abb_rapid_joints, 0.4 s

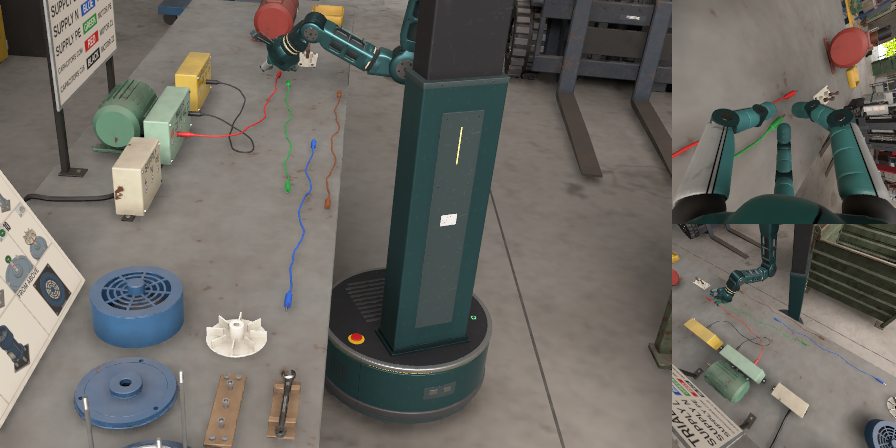R joints -66 1 115 -17 -70 113, 382 314 87, 85 -7 -53, 18 -90 40, 23, tips 0 -20 153, 17 10 152, -17 10 153. Torso joints 713. Base. Camera -1762 945 815, 81 -32 -49, -34 -94 5
MoveAbsJ [-65.8,1.0,114.5,-16.7,-70.0,112.7], vmax, fine, tool0;
g_MoveTo 22.6;
Set_thumb [0.0,-19.9,152.8];
Set_index [16.9,9.8,152.3];
Set_middle [-16.8,9.7,152.5];
Set_torso [712.5];
Set_base [0.0,0.0,0.0];

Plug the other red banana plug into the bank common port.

MoveAbsJ [-59.2,3.2,106.2,-18.9,-66.0,116.1], vmax, fine, tool0;
g_MoveTo 22.4;
Set_index [17.0,10.3,152.4];
Set_middle [-17.2,9.8,152.6];
